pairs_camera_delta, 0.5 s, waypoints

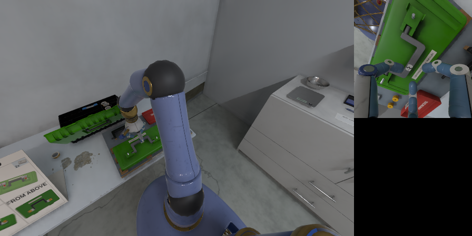R -218 105 760, 0 68 74, -60 -59 54, 42, tips 0 -29 133, 25 14 133, -25 14 133. Base. Camera 724, 0 -68 -73

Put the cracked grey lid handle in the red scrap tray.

position x=-1 y=+31 z=+32 rotation rx=-0.6 ry=+0.1 rz=+0.2 grip=-1 thumb thumb_x=+0 thumb_y=+0 thumb_z=+0 index index_x=+0 index_y=+0 index_z=+0 middle middle_x=-1 middle_y=+0 middle_z=+0
